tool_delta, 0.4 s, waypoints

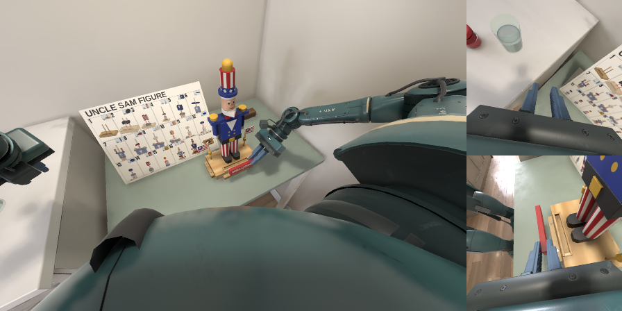R 76 488 364, -63 70 -34, -48 -1 88, 11. L -442 292 181, -51 83 25, 46 1 89, 25. Base. Head -29 52. Camera 575, 0 78 62, 100 0 0

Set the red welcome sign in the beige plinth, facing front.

R496543496498500501489 L500500500 B500500500
